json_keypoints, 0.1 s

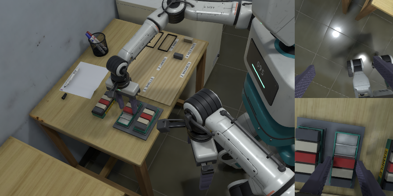R 580 -188 60, 0 0 -100, 82 -58 0, 54. L 386 214 300, 0 0 -100, 0 -100 0, 128. Base. Camera 493 542 1036, 0 -62 -79, -99 13 -10
{"right": {"points": [580.3, -188.2, 180.5, 550.1, -166.8, 60.4, 610.9, -209.6, 60.5]}, "left": {"points": [385.6, 213.9, 419.8, 385.6, 139.8, 299.9, 385.5, 287.8, 299.8]}, "base": [0.0, 0.0, 0.000]}

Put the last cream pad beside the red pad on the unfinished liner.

{"right": {"points": [564.3, -208.0, 197.9, 534.0, -186.6, 77.9, 594.7, -229.5, 77.9]}, "left": {"points": [385.3, 214.1, 419.4, 385.4, 140.0, 299.5, 385.2, 288.0, 299.4]}, "base": [-0.1, 0.0, 0.000]}
